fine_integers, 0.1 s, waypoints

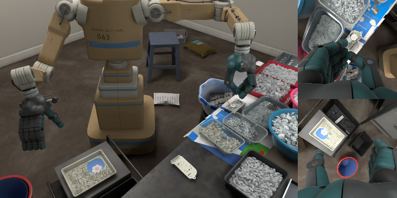R 647 -250 690, 34 22 -91, 92 -25 29, 156, tips 0 -96 181, 43 93 184, 14 93 184, -14 93 184, -43 93 184. L 502 615 810, 22 10 -97, -24 -96 -15, 0, tips 0 9 178, 43 -9 182, 14 -9 182, -14 -9 182, -43 -9 182. Camera 1357 188 1457, -78 1 -63, 1 100 0
64685,-25019,69043,23656,18967,6475,15640,0,-9586,18061,4273,9296,18363,1424,9295,18363,-1424,9296,18363,-4273,9295,18363,50182,61508,81025,-29734,3926,-3073,0,0,907,17767,4273,-890,18183,1424,-890,18183,-1424,-891,18183,-4273,-889,18182

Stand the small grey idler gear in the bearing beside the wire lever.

64658,-25131,69073,23802,18953,6432,15640,0,-9581,18064,4273,9284,18368,1424,9284,18368,-1425,9284,18368,-4273,9284,18368,49078,61889,81229,-29759,3933,-3076,22,0,700,17621,4273,-840,18166,1424,-840,18166,-1424,-840,18166,-4273,-840,18166
